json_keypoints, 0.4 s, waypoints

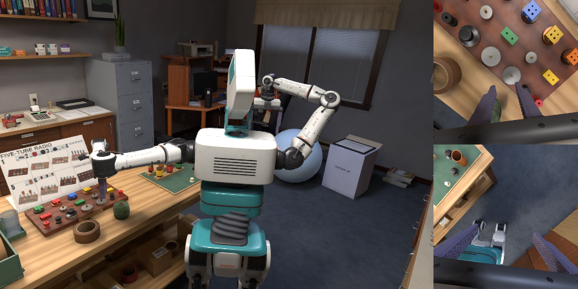R 341 -150 406, 0 0 -100, 0 -100 0, 128. L 120 628 98, 0 1 -100, 97 26 0, 45. Base. Camera -1086 44 884, 93 3 -37, 5 -100 5
{"right": {"points": [341.2, -150.1, 525.6, 341.2, -76.1, 405.6, 341.1, -224.1, 405.6]}, "left": {"points": [120.5, 626.7, 217.9, 151.5, 636.4, 97.9, 88.8, 619.6, 97.9]}, "base": [0.0, 0.0, 0.000]}

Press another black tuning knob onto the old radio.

{"right": {"points": [341.2, -149.9, 526.2, 341.3, -75.9, 406.2, 341.3, -223.9, 406.2]}, "left": {"points": [222.1, 520.1, 214.6, 253.7, 528.8, 94.6, 190.5, 512.0, 94.6]}}
